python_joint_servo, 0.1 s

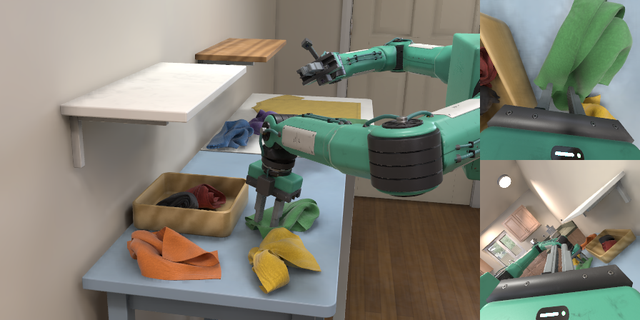R joints 83 67 -86 126 22 19 97, 508 -105 1095, 25 96 13, 84 -15 -52, 8. L joints 87 58 -97 115 78 -74 -55, 550 268 821, 16 -7 -98, -90 40 -17, 30. Torso joints 535. Base. Camera 376 1408 1328, 19 -93 -31, -98 -21 1
right.servo_j([1.452, 1.170, -1.508, 2.194, 0.384, 0.325, 1.689])
right.gripper.move(0.008)
left.servo_j([1.512, 1.015, -1.684, 2.003, 1.369, -1.289, -0.966])
left.gripper.move(0.030)
torso.move(0.535)
base.move(0.000, 0.000, 0.000)

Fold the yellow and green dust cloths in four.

right.gripper.move(0.009)
left.servo_j([1.511, 1.020, -1.685, 2.009, 1.367, -1.289, -0.965])
left.gripper.move(0.025)
